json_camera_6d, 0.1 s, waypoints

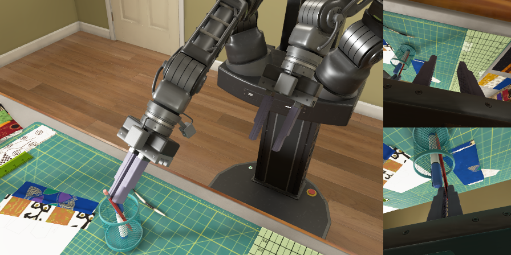R -142 128 684, -49 87 4, 73 44 -53, 5. L 152 25 734, -36 91 20, 81 42 -42, 42. Camera 683, 0 -78 -62
{"right": {"position": [-0.142, 0.128, 0.684], "rotation": [0.479, 0.231, 0.847, 0.726, 0.439, -0.530], "gripper": 0.005}, "left": {"position": [0.152, 0.025, 0.734], "rotation": [0.467, -0.010, 0.884, 0.805, 0.417, -0.421], "gripper": 0.042}}

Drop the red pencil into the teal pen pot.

{"right": {"position": [-0.142, 0.131, 0.687], "rotation": [0.483, 0.224, 0.846, 0.725, 0.439, -0.530], "gripper": 0.030}, "left": {"position": [0.152, 0.024, 0.734], "rotation": [0.468, -0.010, 0.884, 0.805, 0.417, -0.422], "gripper": 0.042}}
